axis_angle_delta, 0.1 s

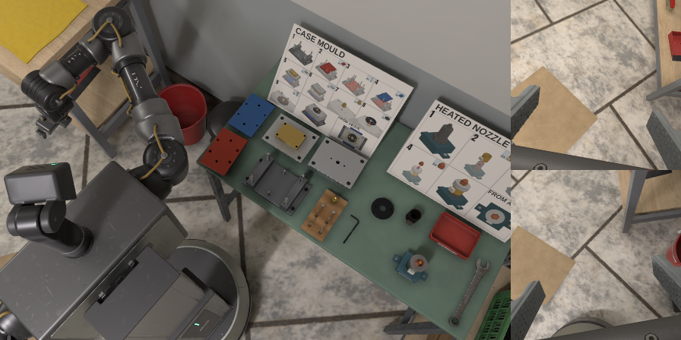R 539 -176 185, 49 9 -87, 17 -99 0, 110. L 566 232 186, 63 -1 -78, -2 -100 -1, 110. Base. Camera -362 -110 1347, 25 -27 -93, -77 -64 -2

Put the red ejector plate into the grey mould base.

right position: -0.1 0.0 0.1; rotation: -0.12 -0.99 0.05 0.1
left position: -0.1 0.0 0.1; rotation: -0.23 -0.97 0.05 0.1
base: -5.9 0.0 0.0
